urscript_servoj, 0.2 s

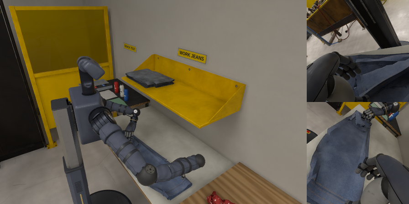R joints 34 63 -43 77 112 -84 -98, 447 -383 908, -2 9 -100, -12 99 9, 60, tips 15 9 125, 21 84 125, 4 84 125, -13 85 121, -27 87 109. L joints 27 44 -52 96 -88 89 79, 334 183 828, -9 -8 -99, 74 67 -12, 48, tips 15 -15 124, 21 -78 125, 4 -78 126, -13 -79 122, -28 -81 109. Torso joints 780. Base. Camera -91 -1075 1832, 41 79 -45, 89 -46 1
servoj([0.5991, 1.0981, -0.7541, 1.3366, 1.9542, -1.4605, -1.7038]) # right
rq_move(95) # right
set_thumb([0.015, 0.009, 0.125]) # right
set_index([0.021, 0.084, 0.125]) # right
set_middle([0.004, 0.084, 0.125]) # right
set_ring([-0.013, 0.085, 0.121]) # right
set_little([-0.027, 0.087, 0.109]) # right
servoj([0.4793, 0.7666, -0.9154, 1.6746, -1.5390, 1.5619, 1.3809]) # left
rq_move(129) # left
set_thumb([0.015, -0.015, 0.124]) # left
set_index([0.021, -0.078, 0.125]) # left
set_middle([0.004, -0.078, 0.126]) # left
set_ring([-0.013, -0.079, 0.122]) # left
set_little([-0.028, -0.081, 0.109]) # left
set_torso([0.780])
set_base([0.000, 0.000, 0.0000])

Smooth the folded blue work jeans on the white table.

set_index([0.021, 0.084, 0.126]) # right
set_middle([0.004, 0.085, 0.125]) # right
servoj([0.4818, 0.7633, -0.9198, 1.6619, -1.5370, 1.5701, 1.3575]) # left
set_middle([0.004, -0.078, 0.125]) # left
set_base([0.000, 0.000, -0.0002])
